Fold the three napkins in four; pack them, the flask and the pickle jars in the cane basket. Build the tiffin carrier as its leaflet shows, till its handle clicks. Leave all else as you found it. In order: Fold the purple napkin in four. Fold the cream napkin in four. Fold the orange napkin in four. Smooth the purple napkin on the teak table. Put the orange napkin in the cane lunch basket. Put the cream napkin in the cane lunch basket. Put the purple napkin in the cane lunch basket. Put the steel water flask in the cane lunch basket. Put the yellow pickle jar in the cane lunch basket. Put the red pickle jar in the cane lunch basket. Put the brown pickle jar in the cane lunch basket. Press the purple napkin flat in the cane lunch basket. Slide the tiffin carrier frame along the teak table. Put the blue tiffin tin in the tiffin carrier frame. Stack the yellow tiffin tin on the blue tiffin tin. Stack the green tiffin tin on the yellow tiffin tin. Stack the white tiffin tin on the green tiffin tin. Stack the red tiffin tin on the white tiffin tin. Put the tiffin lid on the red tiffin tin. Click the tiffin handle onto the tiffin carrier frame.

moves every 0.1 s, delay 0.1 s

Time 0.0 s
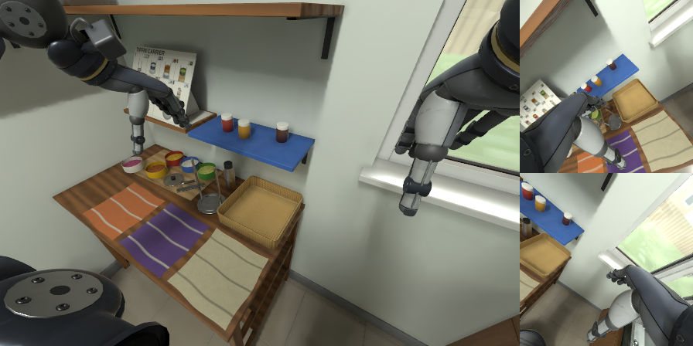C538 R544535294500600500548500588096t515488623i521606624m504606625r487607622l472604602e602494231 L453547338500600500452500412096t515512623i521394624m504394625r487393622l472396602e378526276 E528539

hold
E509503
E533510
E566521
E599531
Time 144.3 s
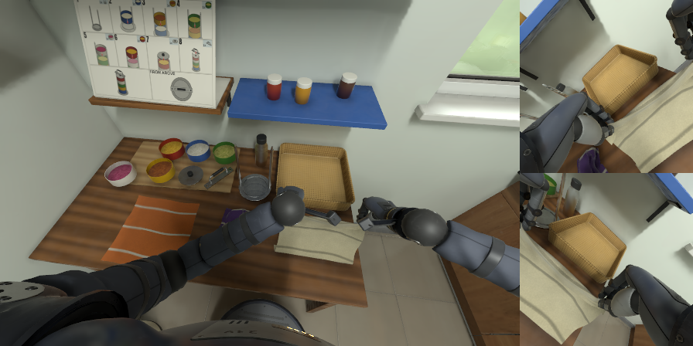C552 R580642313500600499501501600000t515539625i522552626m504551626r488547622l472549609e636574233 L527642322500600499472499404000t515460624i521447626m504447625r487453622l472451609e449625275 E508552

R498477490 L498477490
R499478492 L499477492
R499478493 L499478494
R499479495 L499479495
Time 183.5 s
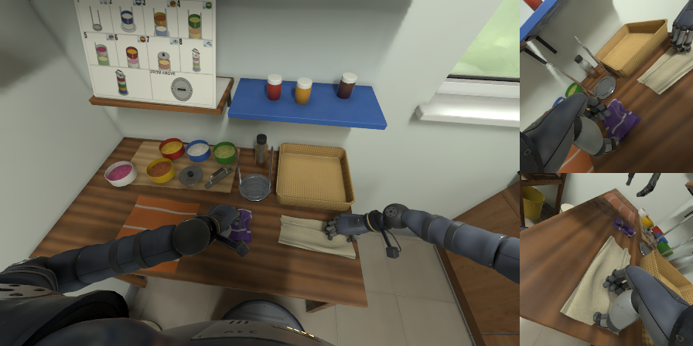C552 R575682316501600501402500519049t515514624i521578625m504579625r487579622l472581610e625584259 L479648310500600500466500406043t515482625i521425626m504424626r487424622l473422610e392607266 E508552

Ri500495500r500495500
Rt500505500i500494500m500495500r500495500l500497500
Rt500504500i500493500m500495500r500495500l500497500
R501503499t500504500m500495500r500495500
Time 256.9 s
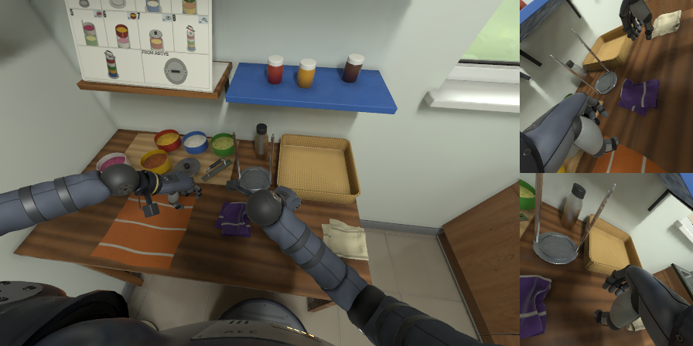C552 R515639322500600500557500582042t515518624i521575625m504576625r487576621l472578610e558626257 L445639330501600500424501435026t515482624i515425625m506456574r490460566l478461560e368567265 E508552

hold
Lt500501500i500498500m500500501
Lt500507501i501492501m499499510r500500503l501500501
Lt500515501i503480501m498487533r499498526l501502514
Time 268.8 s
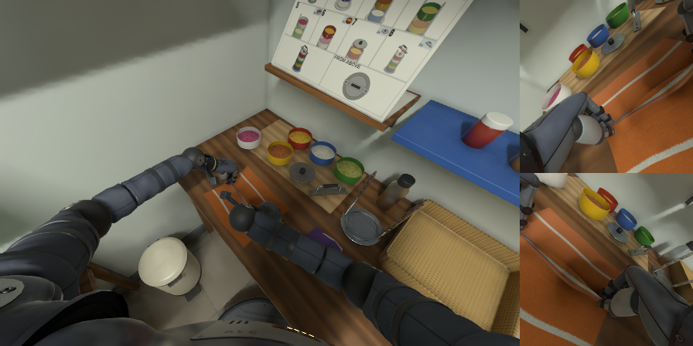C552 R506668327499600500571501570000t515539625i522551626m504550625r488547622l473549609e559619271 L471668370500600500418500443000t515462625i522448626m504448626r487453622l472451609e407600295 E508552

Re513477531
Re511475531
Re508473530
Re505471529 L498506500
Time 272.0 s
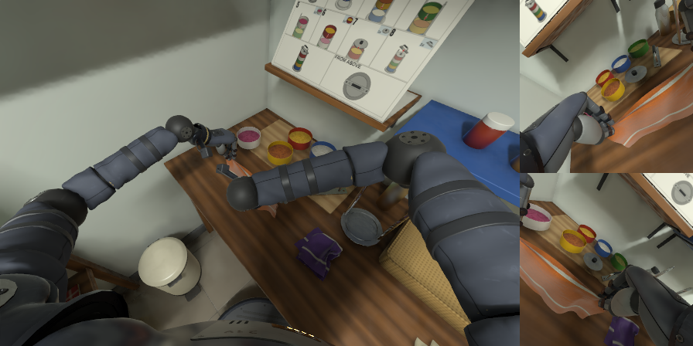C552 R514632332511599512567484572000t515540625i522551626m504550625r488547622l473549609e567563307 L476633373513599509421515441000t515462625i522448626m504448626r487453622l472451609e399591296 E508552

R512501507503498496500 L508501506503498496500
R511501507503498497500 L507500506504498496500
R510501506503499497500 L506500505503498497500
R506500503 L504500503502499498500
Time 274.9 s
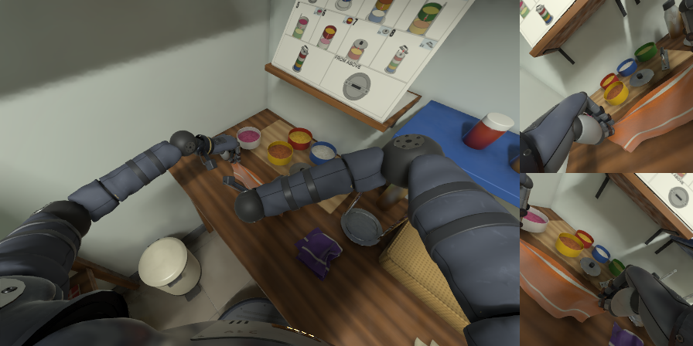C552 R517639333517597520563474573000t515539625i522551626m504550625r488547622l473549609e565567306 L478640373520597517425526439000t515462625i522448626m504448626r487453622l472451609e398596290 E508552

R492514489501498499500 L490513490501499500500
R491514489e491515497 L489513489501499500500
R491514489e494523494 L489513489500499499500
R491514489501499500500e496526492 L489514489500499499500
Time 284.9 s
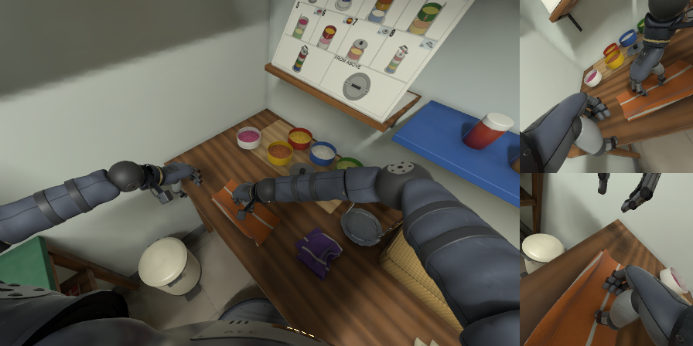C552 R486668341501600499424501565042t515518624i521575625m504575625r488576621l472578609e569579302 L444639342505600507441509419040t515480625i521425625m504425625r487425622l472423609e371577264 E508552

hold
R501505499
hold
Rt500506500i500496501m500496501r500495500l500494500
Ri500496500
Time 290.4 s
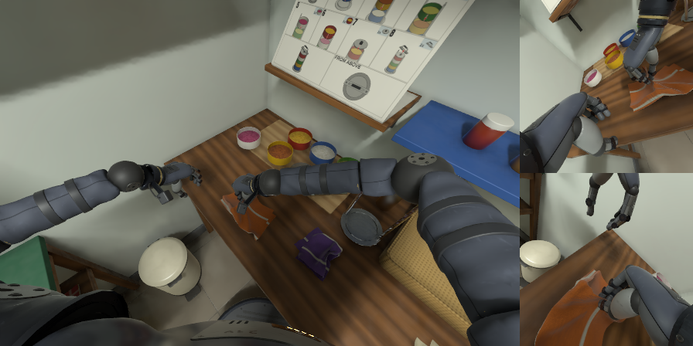C552 R486655341498600502424497565000t515538625i521551626m504551626r488547622l473549609e575573303 L444639342505600507441509419040t515480625i521425625m504425625r487425622l472423609e371577264 E508552

R500485500501500501500e506490501
R501488500501500501500e504493501
R500493500e501496501
Re501498500
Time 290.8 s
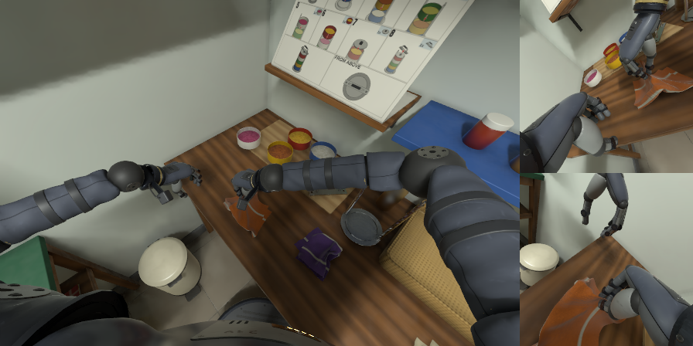C552 R486649341496600503425495565000t515538625i521551626m504551626r488547622l473549609e577569304 L444639342505600507441509419040t515480625i521425625m504425625r487425622l472423609e371577264 E508552

hold
hold
hold
R500495500501501501500
R500489500
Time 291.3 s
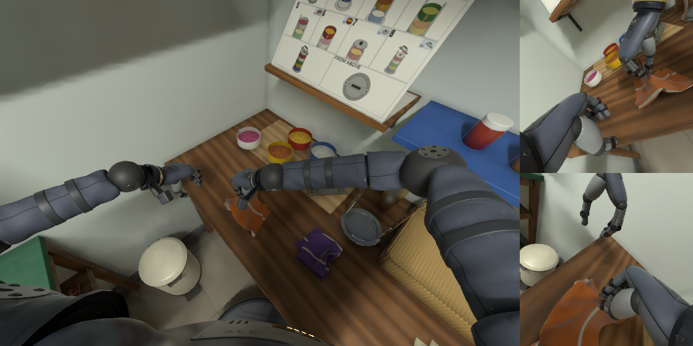C552 R486648341496600504425494566000t515538625i521551626m504551626r488547622l473549609e578569304 L444639342505600507441509419040t515480625i521425625m504425625r487425622l472423609e371577264 E508552

R501486500501501502500
R500484501502500502500
R500483500502500502500
R500482500502501503500
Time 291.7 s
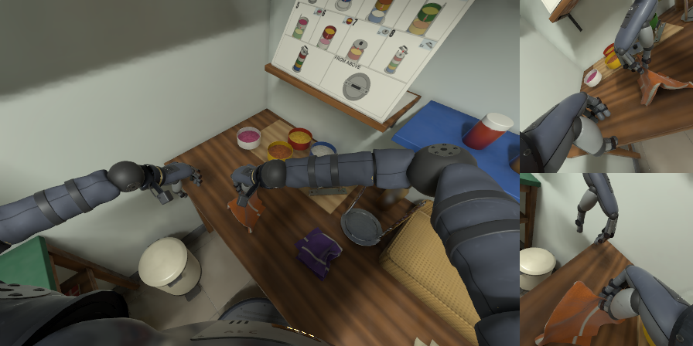C552 R486642342493600506425491566000t515538625i521551626m504551626r488547622l473549609e581567303 L444639342505600507441509419040t515480625i521425625m504425625r487425622l472423609e371577264 E508552

R500481501502501503500e506492500
R500481501503501503500
R498485504504501503500
R496489506504500504500
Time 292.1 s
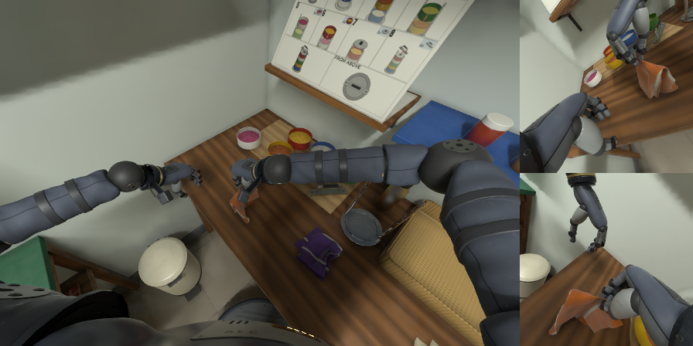C552 R486634343489599511427484567000t515538625i521551626m504551626r488547622l473549609e584565303 L444639342505600507441509419040t515480625i521425625m504425625r487425622l472423609e371577264 E508552

R495491507504500505500
R496492507504501505500
R496493507504501505500
R496493506504501505500
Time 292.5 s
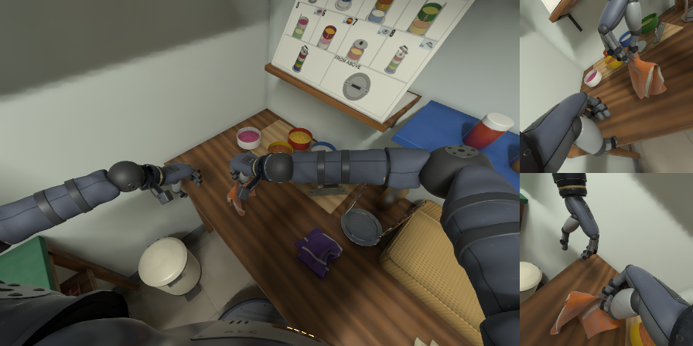C552 R483630346482597517429475566000t515538625i521551626m504551626r488547622l473549609e585568302 L444639342505600507441509419040t515480625i521425625m504425625r487425622l472423609e371577264 E508552

R496494506504501504500
R497495505503500503500
R498497503502500502500
hold
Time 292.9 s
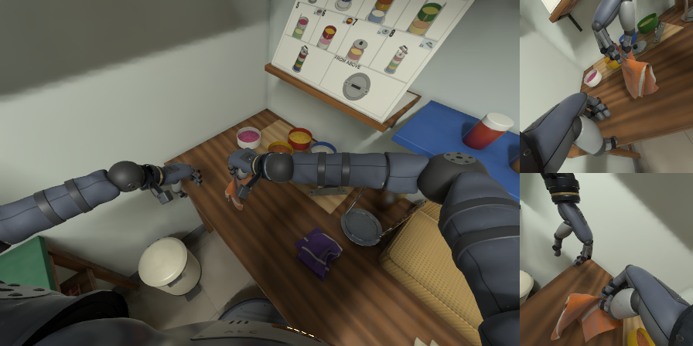C552 R482628348477595521431469565000t515538624i521551626m504551626r488547622l473549609e585571301 L444639342505600507441509419040t515480625i521425625m504425625r487425622l472423609e371577264 E508552

hold
hold
hold
hold
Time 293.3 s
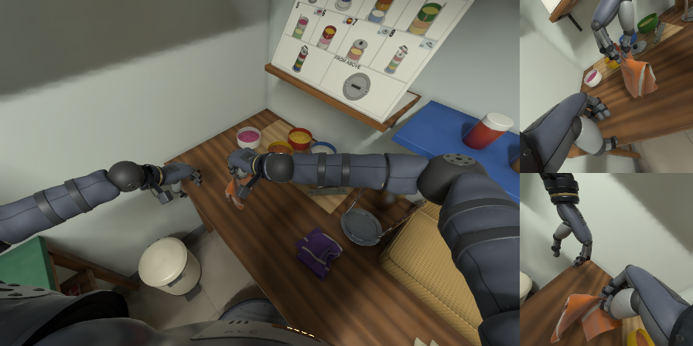C552 R482628348477595521431469565000t515538624i521551626m504551626r488547622l473549609e585571301 L444639342505600507441509419040t515480625i521425625m504425625r487425622l472423609e371577264 E508552

hold
hold
hold
hold
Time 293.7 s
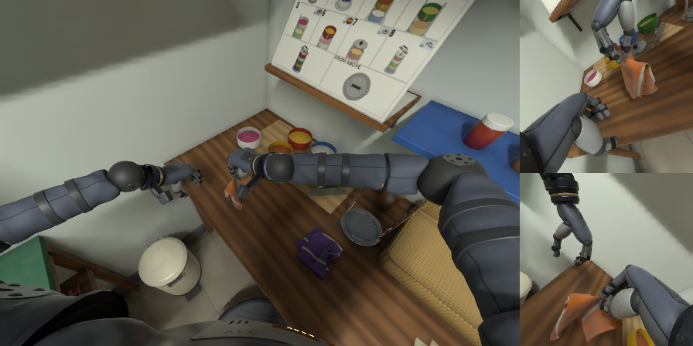C552 R482628348477595521431469565000t515538624i521551626m504551626r488547622l473549609e585571301 L444639342505600507441509419040t515480625i521425625m504425625r487425622l472423609e371577264 E508552

hold
hold
hold
hold
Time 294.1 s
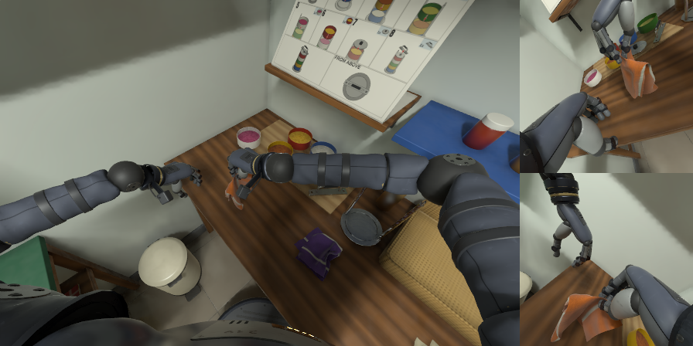C552 R482628348477595521431469565000t515538624i521551626m504551626r488547622l473549609e585571301 L444639342505600507441509419040t515480625i521425625m504425625r487425622l472423609e371577264 E508552

hold
hold
hold
R499501501501500501500
R498502503503500503500
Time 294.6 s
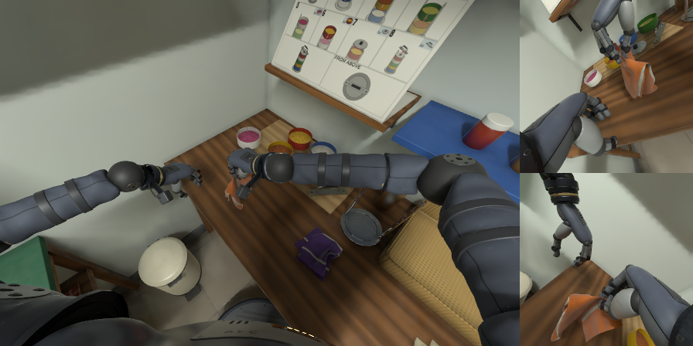C552 R482628349477595522431468565000t515538624i521551626m504551626r488547622l473549609e585572300 L444639342505600507441509419040t515480625i521425625m504425625r487425622l472423609e371577264 E508552

R497502504504500504500
R497502504504500504500
R496503504504500505500
R496503505504501505500
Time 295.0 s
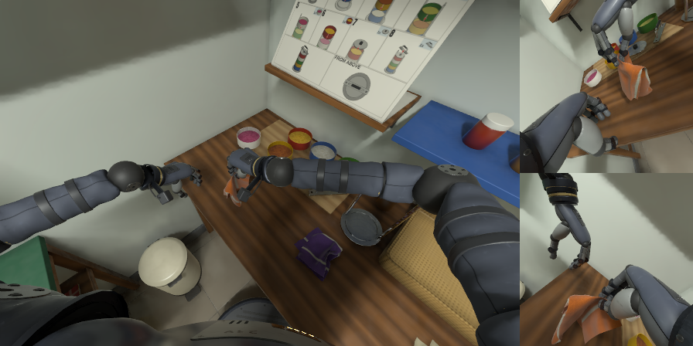C552 R480629351471592527433460563000t515538624i521551626m504551626r488547622l473549609e586578298 L444639342505600507441509419040t515480625i521425625m504425625r487425622l472423609e371577264 E508552

R496503505505501505500
R495502504506500505500
R496503504505500506500
R497505504505500506500
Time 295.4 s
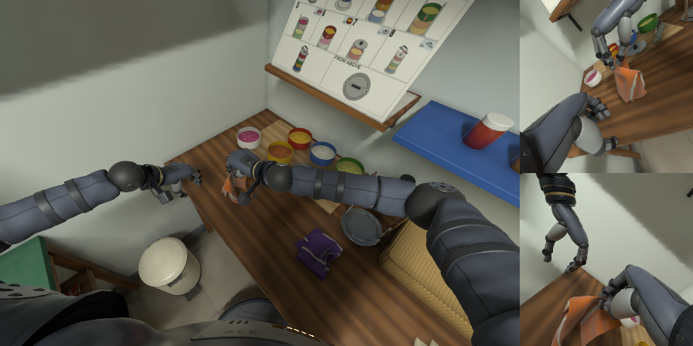C552 R478630353464587534437450560000t515538624i521551626m504551626r488547622l473549609e585587294 L444639342505600507441509419040t515480625i521425625m504425625r487425622l472423609e371577264 E508552

R500512500506500506500
R504518496506501506500
R508521493505501505500
R509519491504500504500e504526475
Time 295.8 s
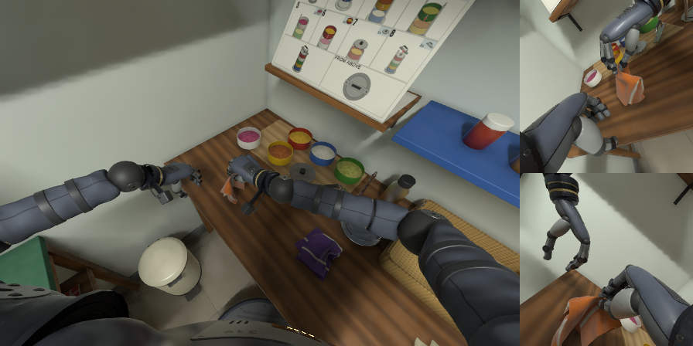C552 R479637352457581541442441556000t515538624i521551626m504551626r488547622l473549609e585601284 L444639342505600507441509419040t515480625i521425625m504425625r487425622l472423609e371577264 E508552

R511517488
R513516487
R513515486
R514516485
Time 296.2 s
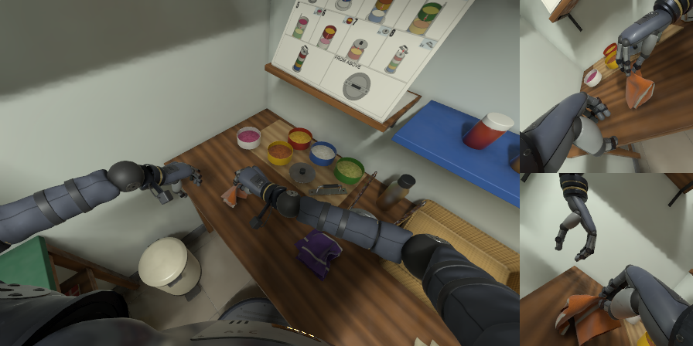C552 R484644347456579542443439555000t515538624i521551626m504551626r488547622l473549609e589608275 L444639342505600507441509419040t515480625i521425625m504425625r487425622l472423609e371577264 E508552

R514515486
R514515486
R513514486
R514515486
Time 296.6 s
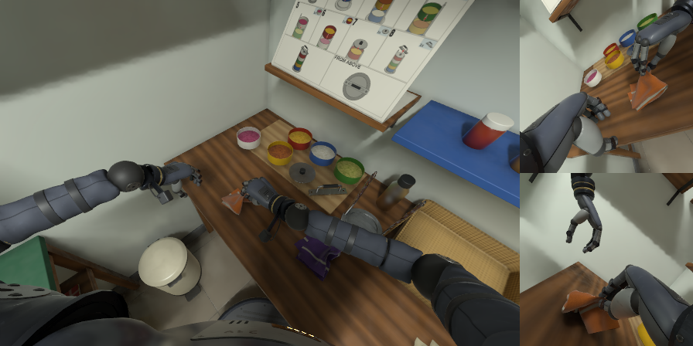C552 R489649341456579542443439555000t515538624i521551626m504551626r488547622l473549609e591611268 L444639342505600507441509419040t515480625i521425625m504425625r487425622l472423609e371577264 E508552

R513514487
R513514486
R513513486
R513513487
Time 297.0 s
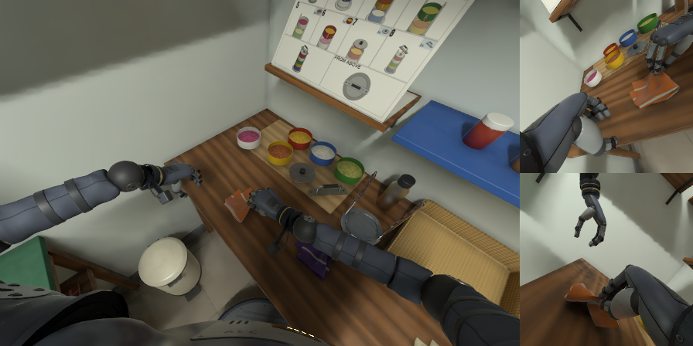C552 R496656335456579542443439555000t515538624i521551626m504551626r488547622l473549609e595616257 L444639342505600507441509419040t515480625i521425625m504425625r487425622l472423609e371577264 E508552

R512513488
R511513488
R512512489
R511511489
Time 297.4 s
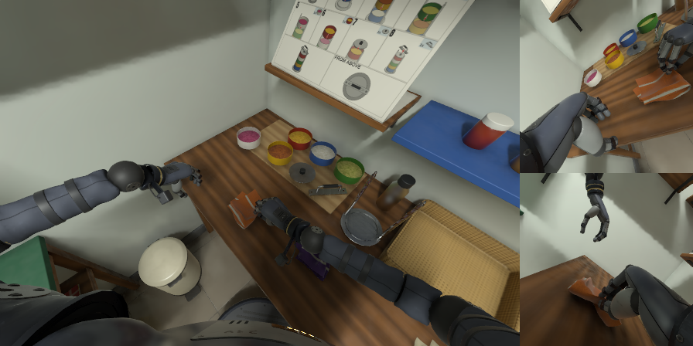C552 R501662329456579542443439555000t515538624i521551626m504551626r488547622l473549609e597618248 L444639342505600507441509419040t515480625i521425625m504425625r487425622l472423609e371577264 E508552

R510508489
R510507489
R510506490
R509505491
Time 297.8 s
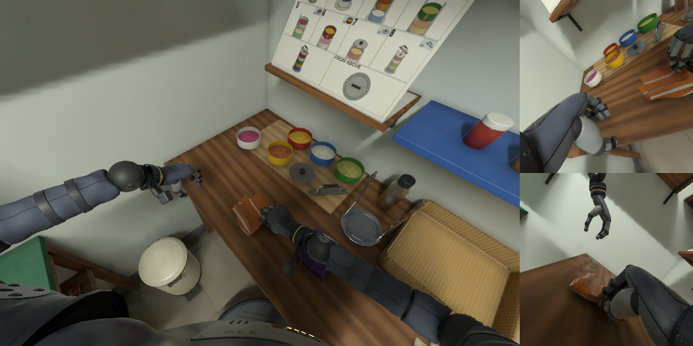C552 R505665325456579542443439555000t515538624i521551626m504551626r488547622l473549609e598619241 L444639342505600507441509419040t515480625i521425625m504425625r487425622l472423609e371577264 E508552

R505502495
R502501498
hold
hold
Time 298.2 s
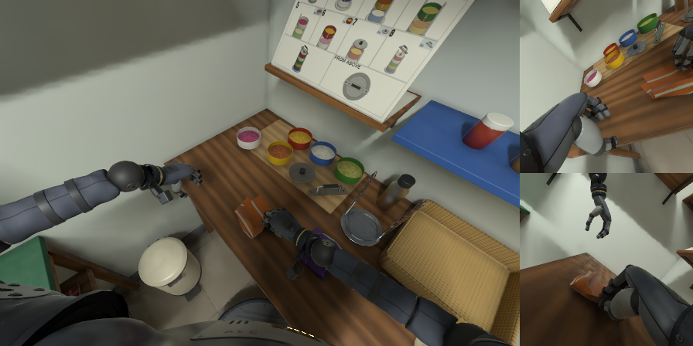C552 R507666323456579543443439555000t515538624i521551626m504551626r488547622l473549609e598620239 L444639342505600507441509419040t515480625i521425625m504425625r487425622l472423609e371577264 E508552

R497493503
R494487505
R493483506
R493482507
